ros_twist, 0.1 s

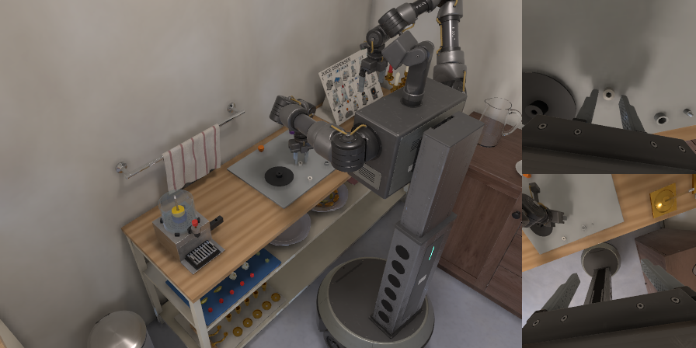R 372 -200 1175, 0 0 -100, 0 -100 0, 110. L 539 26 781, 0 0 -100, -39 -92 0, 38. Base. Camera -621 1093 2094, 61 -44 -66, -61 -79 -4

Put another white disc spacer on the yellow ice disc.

right_twist: {linear: {x: 0.000, y: 0.000, z: 0.000}, angular: {x: 0.00, y: 0.00, z: 0.00}}
right_gripper: {position: 0.110}
left_twist: {linear: {x: 0.000, y: -0.004, z: -0.032}, angular: {x: 0.00, y: 0.00, z: 0.00}}
left_gripper: {position: 0.038}
cmd_vel: {linear: {x: 0.000, y: 0.000}, angular: {z: 0.00}}
